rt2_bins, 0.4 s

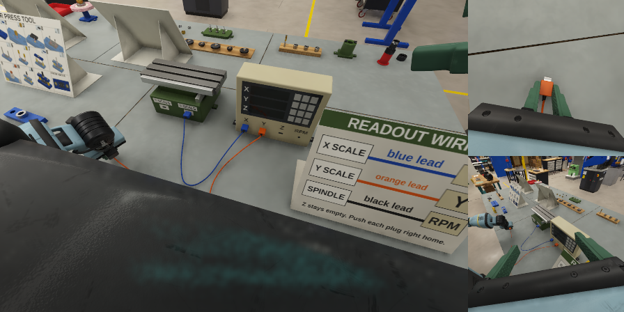R 354 -125 492, 52 74 -44, 85 -50 16, 110. L 339 551 37, 19 45 -88, 92 -40 0, 23. Base. Head 17 54. Camera 78 22 575, 57 18 -80, 30 -95 0

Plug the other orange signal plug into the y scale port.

0 128 128 128 128 128 128 0 171 123 175 132 126 96 255 128 128 128 128 128
